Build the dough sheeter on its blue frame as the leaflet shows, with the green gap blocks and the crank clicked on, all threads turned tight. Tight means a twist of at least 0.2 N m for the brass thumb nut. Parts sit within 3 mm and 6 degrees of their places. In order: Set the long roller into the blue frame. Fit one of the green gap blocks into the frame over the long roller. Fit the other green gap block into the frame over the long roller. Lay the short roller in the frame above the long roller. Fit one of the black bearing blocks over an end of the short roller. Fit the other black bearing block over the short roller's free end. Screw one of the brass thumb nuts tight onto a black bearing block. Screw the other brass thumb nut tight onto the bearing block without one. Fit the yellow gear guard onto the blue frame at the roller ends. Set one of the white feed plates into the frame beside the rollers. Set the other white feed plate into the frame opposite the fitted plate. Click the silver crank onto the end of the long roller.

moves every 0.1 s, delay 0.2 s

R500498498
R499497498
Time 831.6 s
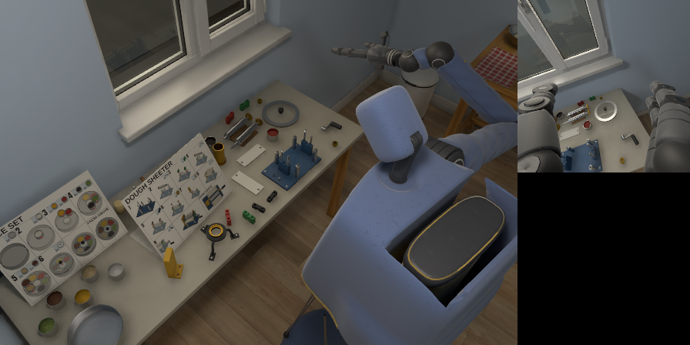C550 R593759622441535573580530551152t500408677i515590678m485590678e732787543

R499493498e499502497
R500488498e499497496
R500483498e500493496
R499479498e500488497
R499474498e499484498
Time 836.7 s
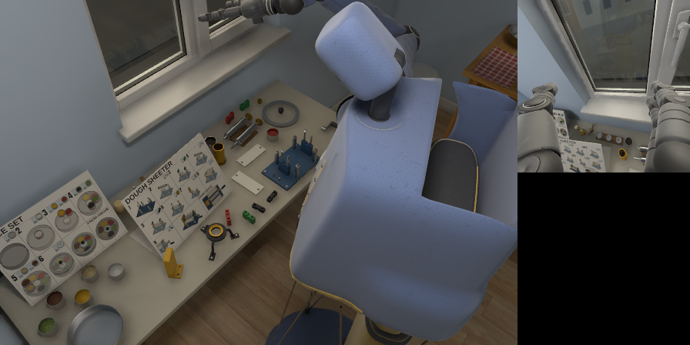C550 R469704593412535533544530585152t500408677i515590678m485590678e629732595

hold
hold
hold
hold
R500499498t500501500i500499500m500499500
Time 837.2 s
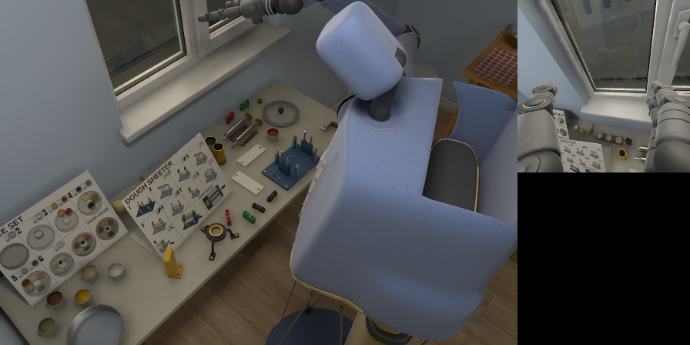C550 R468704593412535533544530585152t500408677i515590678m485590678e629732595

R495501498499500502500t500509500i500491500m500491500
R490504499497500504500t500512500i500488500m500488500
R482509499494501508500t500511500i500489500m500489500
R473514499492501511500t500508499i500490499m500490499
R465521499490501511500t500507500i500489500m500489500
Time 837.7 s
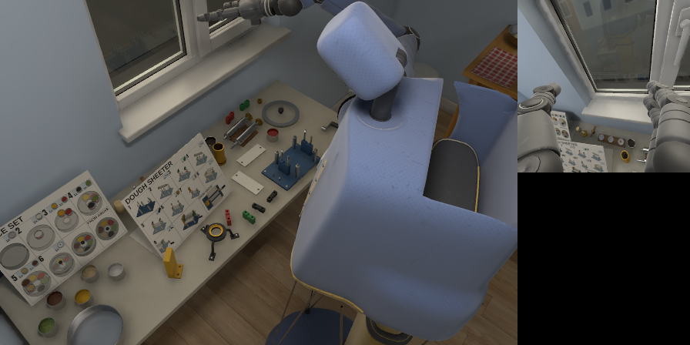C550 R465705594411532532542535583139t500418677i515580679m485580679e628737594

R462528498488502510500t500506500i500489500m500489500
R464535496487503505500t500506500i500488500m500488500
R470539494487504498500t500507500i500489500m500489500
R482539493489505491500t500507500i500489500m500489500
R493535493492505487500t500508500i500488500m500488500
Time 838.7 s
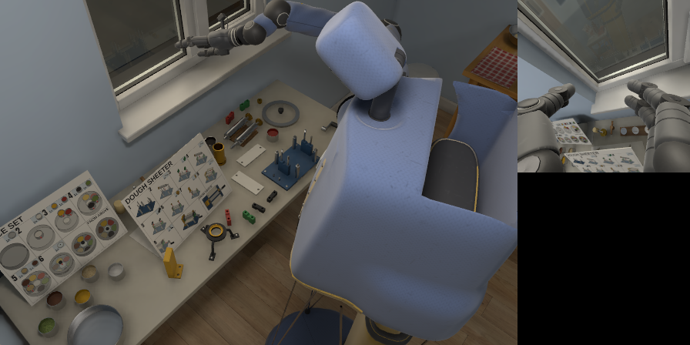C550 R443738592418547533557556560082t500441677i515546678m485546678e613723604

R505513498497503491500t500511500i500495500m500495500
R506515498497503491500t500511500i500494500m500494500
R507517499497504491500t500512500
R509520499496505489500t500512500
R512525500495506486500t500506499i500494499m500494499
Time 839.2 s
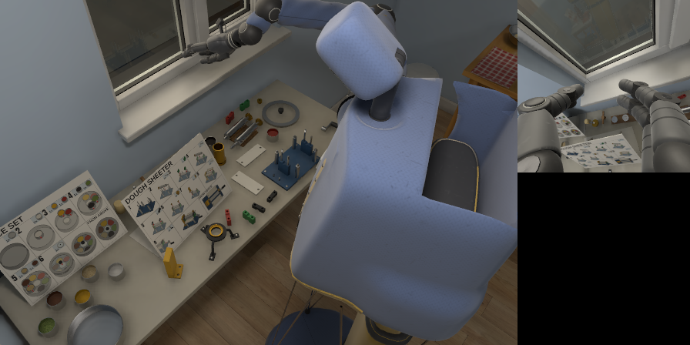C550 R447747592428560535568550554054t500457677i515534678m485534678e603720607

R513526500495506486500t500505500i500499500m500499500e473506503
R511520500496506489500t500503500e486490506
R509515500497505492500e493479506
R509513500497504493500e498475506
R509513500497504494500e497477504
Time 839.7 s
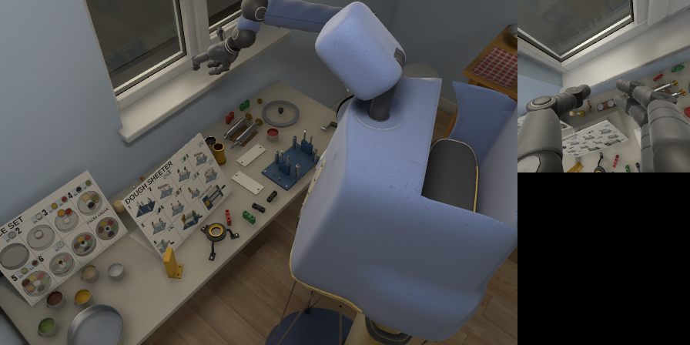C550 R453760593446576535582539543041t500467677i515530678m485530678e592719609

R509513501497504494500e499478504
R510517501496505493500e497477504
R511520502496506493500e498478504
R512521503496506493500e499483503
R515525505495507493500e498485501
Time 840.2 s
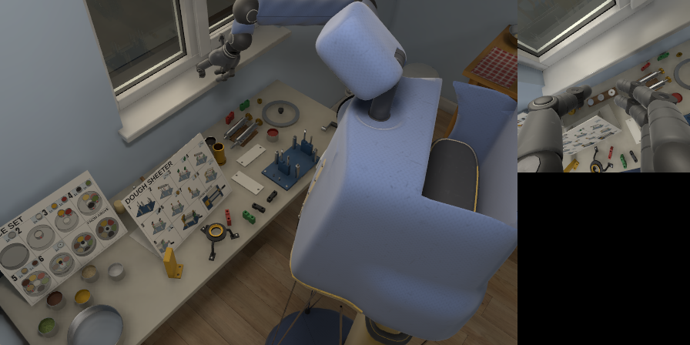C550 R458769595457583535588531535040t500468677i515530678m485530678e589709611

R519534507493510491500e498488502
R522541511492513491500e498492501
R524544512492515493500e502497500
R524545514492516494500e505502500
R523544515492516496500e508505499
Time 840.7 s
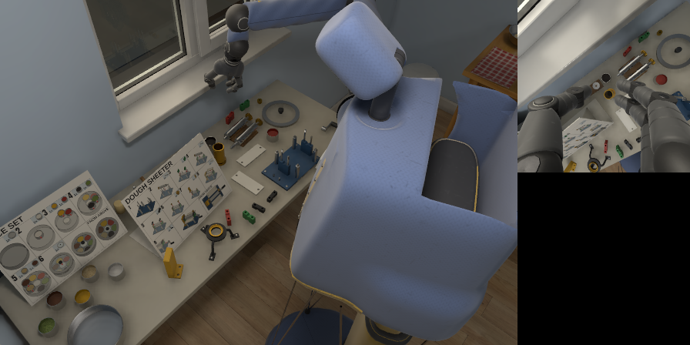C550 R469789600478593530597519512040t500468677i515530678m485530678e587702612

R522542516492516498500
R521542516493517500500
R519541517493517501500
R518540517493517502500
R517538517493517503500
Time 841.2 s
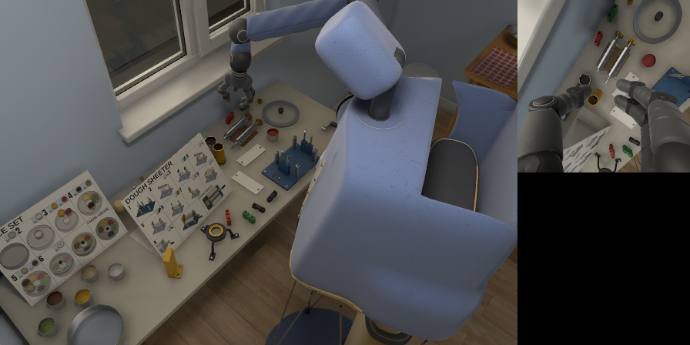C550 R481815609491597521597514478040t500468677i515530678m485530678e592705611

R516538517493516504500
R513539518494515504500
R509541518495513504500
R504542516496509503500
R500542515498505502500
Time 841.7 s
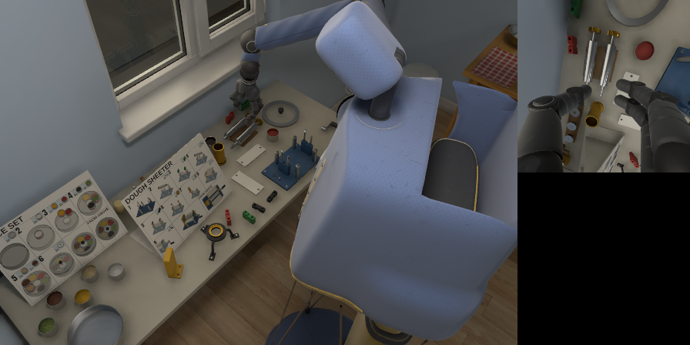C550 R489838619491599511584513448040t500468677i515530678m485530678e596709610

R497535511499503501500
R497524507
R498512503
R500505500
R501501499
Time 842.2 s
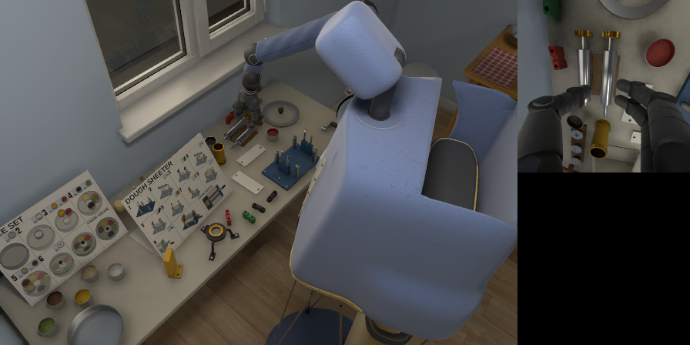C550 R488857627490599507580512441040t500468677i515530678m485530678e591716609

hold
hold
hold
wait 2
R501496498
hold
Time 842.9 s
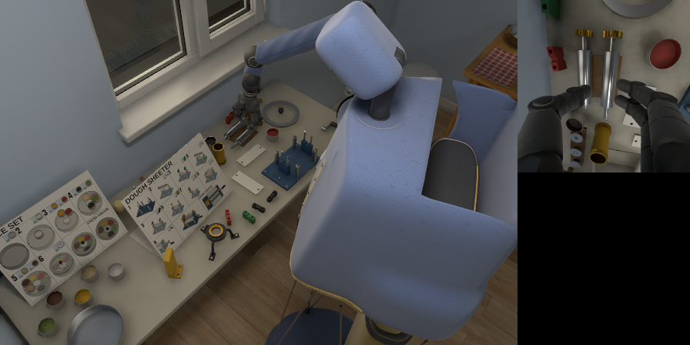C550 R488858627490599508580513441040t500468677i515530678m485530678e591717609

R500497498
hold
hold
R502505499
R502513498
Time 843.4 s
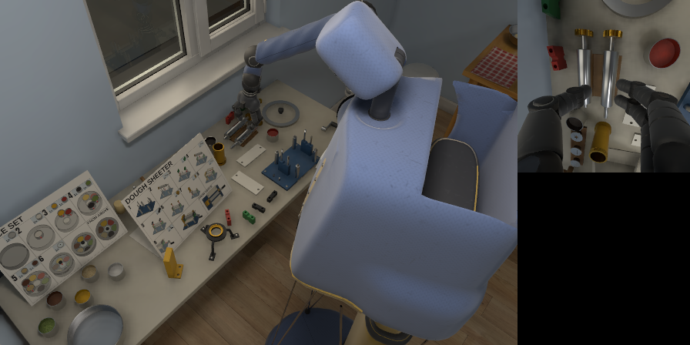C550 R488858626490599508580513441040t500468677i515530678m485530678e591717609

R502521498
R502526499
R502527499
R502524498
R501517498501501500500
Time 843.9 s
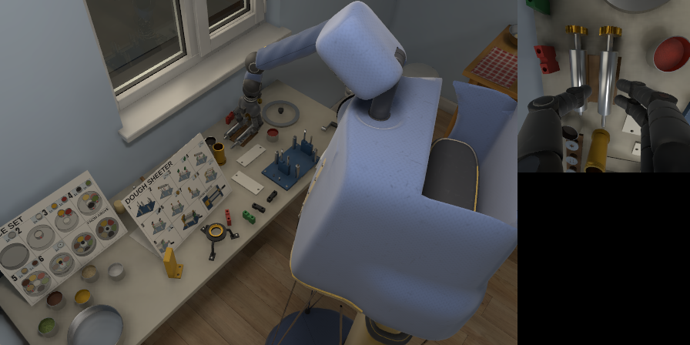C550 R489869626490599508580513441040t500468677i515530678m485530678e588723608

R501512498
R501505499
hold
hold
R500498499t500506500i500495500m500495500
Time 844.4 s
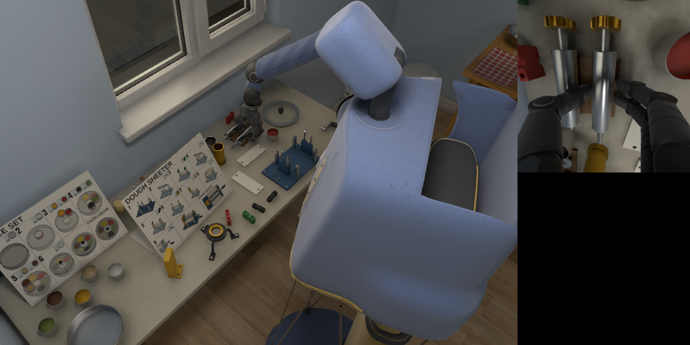C550 R489877626490599508579513441040t500468677i515530678m485530678e586726607

hold
Rt500506500i500494500m500494500
Rt500502499i500498499m500499499
Rt500508497i500494498m500494498
Rt500518494i500487496m500487496
Rt500527489i500479493m500479493
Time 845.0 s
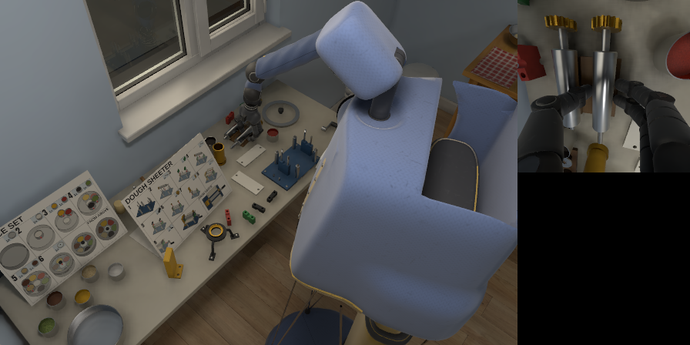C550 R489877626490599508579513441035t500471677i515528679m485529678e586726607

Rt500527489i500477492m500477492
Ri500476492m500476492
Rt500522491i500475491m500476491
Rt500521492
hold
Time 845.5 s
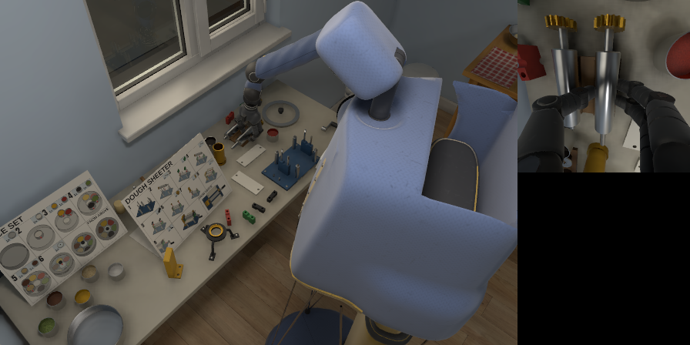C550 R489876626490599508579513441029t500477675i515528678m485528678e586726607

hold
R500491499
R500481499
R502468497500503501500
R506459493500507501500
R510464488500512502500
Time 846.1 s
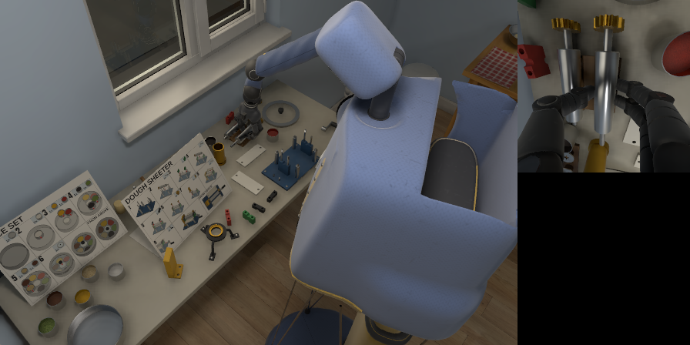C550 R489872626490599508579513440029t500476675i515526678m485527678e587724608

R514475485501516502500
R514483484500518502500
R513485484500518503500
R514485485500518503500
R514484483500518503500
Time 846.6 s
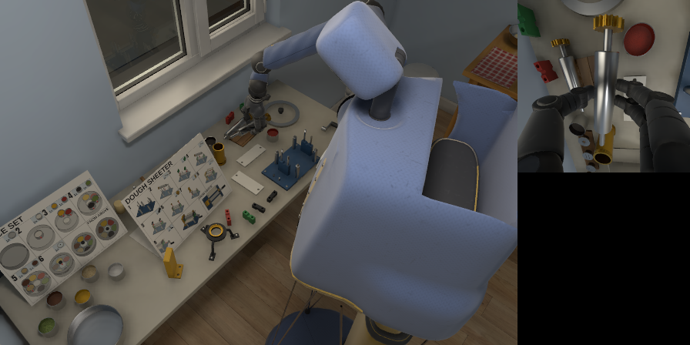C550 R496857619489599513557517419029t500475676i515526678m485527678e599714609

R515483484500518503500
R514483483500518503500
R514484484500518503500
R514485483500518503500
R515484484500517504500
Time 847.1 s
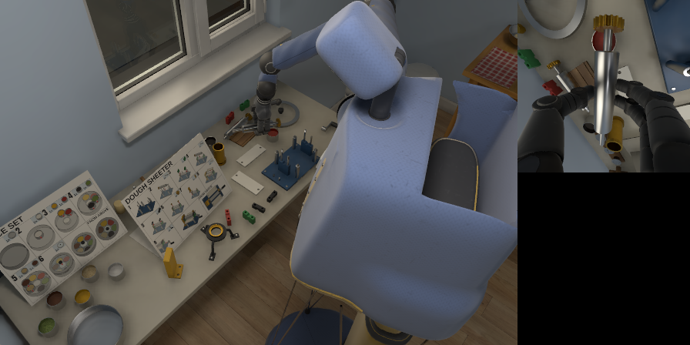C550 R503851611488598517528520406029t500475676i515526678m485527678e605709608

R514484484500517504500
R514484484499518504500
R514485484499518504500
R514486485500518504500
R513486485499517504500
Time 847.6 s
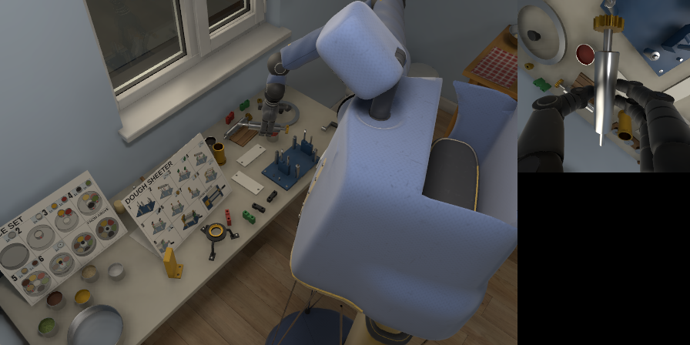C550 R511843603487597522489521403029t500475676i515526678m485527678e613702608

R512487486499517505500
R512488486499518505500
R513488487498518505500
R513489488498517505500
R512490489498517505500
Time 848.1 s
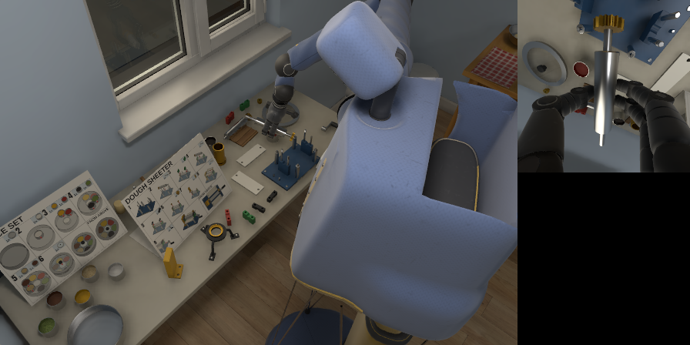C550 R518837596486596525455516412029t500475676i515526678m485527678e618696607

R512491489498517504500
R511491490498517504500
R511492491497517505500
R511493491497517505500
R511493491497518505500
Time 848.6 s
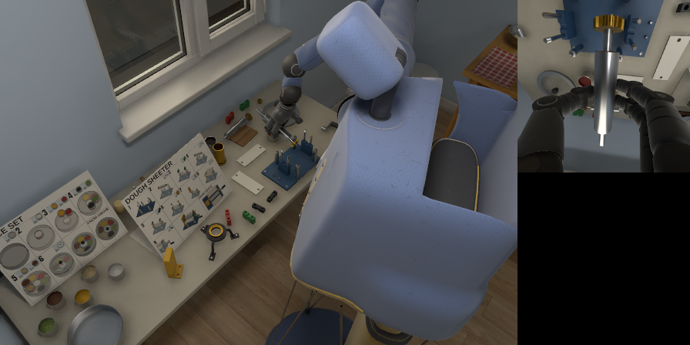C550 R524834591486596526428508431029t500475676i515526678m485527678e622691606

R510494492497518505500
R510495493497517505500
R510495494496517505500
R510495494496517505500
R509496494496517505500e510492497
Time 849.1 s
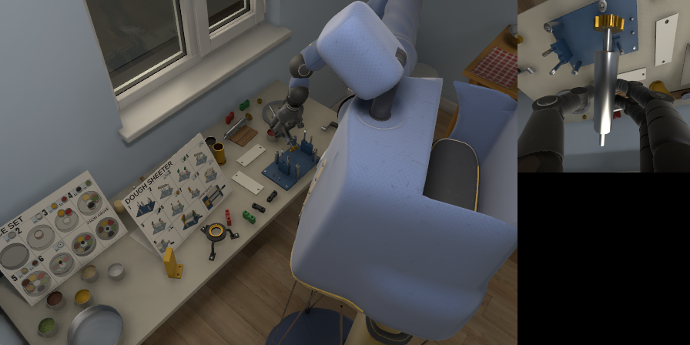C550 R530832588485596525409497459029t500475676i515526678m485527678e625687604

R509497495496517505500e510493497
R508497496496517504500
R509498496495516504500
R508499496495516504500
R508498496495517504500
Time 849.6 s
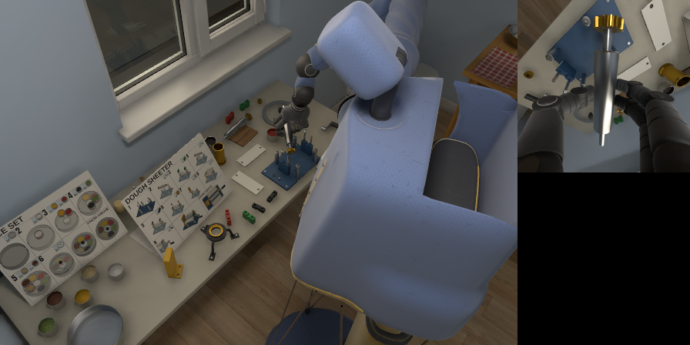C550 R534832586485596522401487492029t500475676i515526678m485526678e629683603

R508498497496518504500
R509498497496517504500
R509499496495517504500
R509499496495517504500
R509498497496517504500
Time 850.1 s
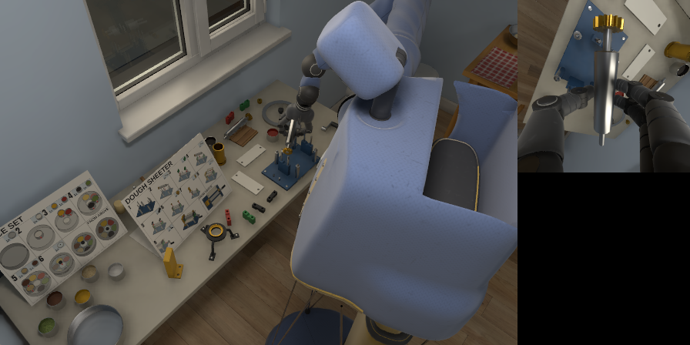C550 R539833584485597519405480526029t500475676i515526678m485526678e631680602

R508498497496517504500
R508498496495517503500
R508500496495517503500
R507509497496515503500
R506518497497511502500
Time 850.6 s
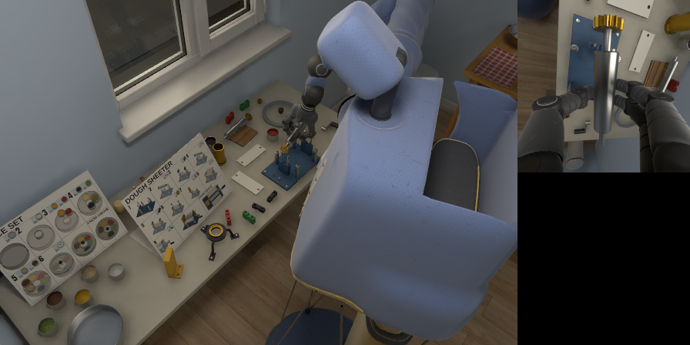C550 R543834583484598516421478557029t500475676i515526678m485526678e634676600

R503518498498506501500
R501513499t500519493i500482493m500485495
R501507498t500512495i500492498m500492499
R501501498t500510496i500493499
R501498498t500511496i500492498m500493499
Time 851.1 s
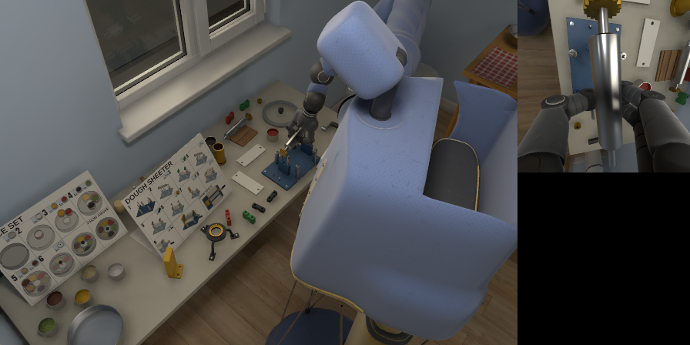C550 R544844583484598514428479566000t500495669i515507672m485507671e631681602

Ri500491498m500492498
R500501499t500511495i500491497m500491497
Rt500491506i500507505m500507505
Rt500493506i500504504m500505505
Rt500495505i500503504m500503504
